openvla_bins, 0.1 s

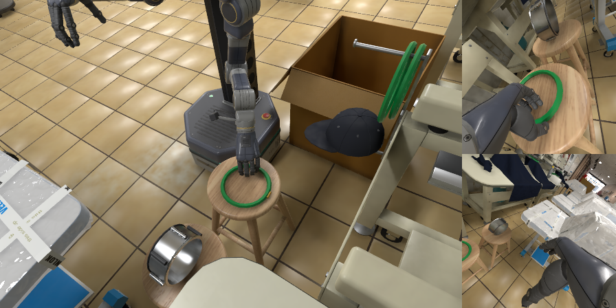R -374 -326 757, 25 65 71, -35 75 -56, 96, tips 15 -12 123, 21 106 124, 4 106 125, -13 107 122, -28 104 102. L 45 44 1017, 9 62 78, 0 -78 62, 36, tips 15 -22 124, 21 -72 126, 4 -72 125, -13 -72 122, -27 -75 109. Camera 1309, -14 -62 -77

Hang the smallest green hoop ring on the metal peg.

128 128 128 128 128 128 255 128 128 128 128 128 128 128 128 128 128 128 128 128 128 128 128 129 129 128 128 128 94 128 128 128 128 128 128 128 128 128 128 128 128 128 128 128
